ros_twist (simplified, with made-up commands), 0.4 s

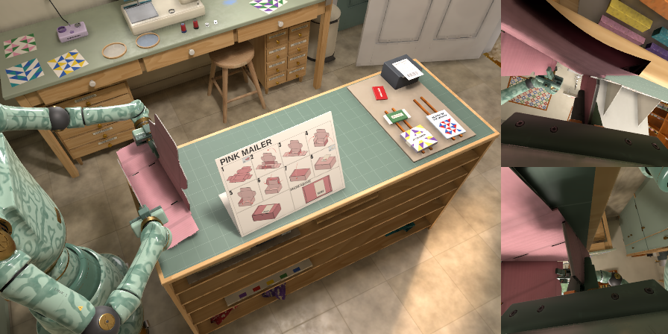R 401 -59 49, -4 87 -48, -100 -7 -4, 3. L 526 138 59, 4 -97 -26, 99 8 -13, 3. Base. Camera 466 -852 1220, 24 54 -81, 89 -45 -4

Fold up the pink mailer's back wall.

right_twist: {linear: {x: 0.007, y: 0.000, z: -0.004}, angular: {x: -0.05, y: 0.00, z: -0.03}}
right_gripper: {position: 0.000}
left_twist: {linear: {x: 0.004, y: -0.004, z: -0.014}, angular: {x: -0.04, y: -0.12, z: -0.03}}
left_gripper: {position: 0.000}
cmd_vel: {linear: {x: 0.000, y: 0.000}, angular: {z: 0.000}}
